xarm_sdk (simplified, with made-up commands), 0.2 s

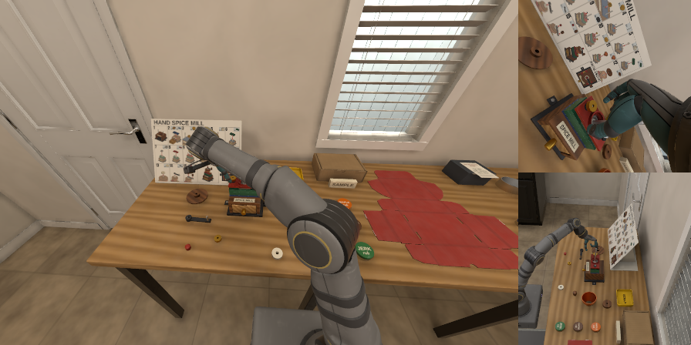R 487 298 185, 5 -27 -96, 98 18 0, 33, tips 13 9 104, 12 72 105, 5 37 62. Base. Camera 25 165 571, 78 5 -63, 6 -100 0
arm.set_servo_cartesian([487.0, 297.8, 185.4, -179.9, 15.8, 100.2])
arm.set_gripper_position(344)
arm.move_thumb(12.8, 9.2, 104.3)
arm.move_index(11.9, 72.3, 105.1)
arm.move_middle(5.4, 36.7, 62.1)
base.move(0.0, 0.0, 0.0)

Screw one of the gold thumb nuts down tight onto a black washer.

arm.set_servo_cartesian([489.1, 273.1, 214.7, -180.0, 24.5, 106.2])
arm.set_gripper_position(334)
arm.move_thumb(12.8, 9.3, 104.3)
arm.move_index(12.9, 69.3, 105.1)
arm.move_middle(5.4, 36.8, 61.4)
base.move(-0.1, 0.2, 0.0)
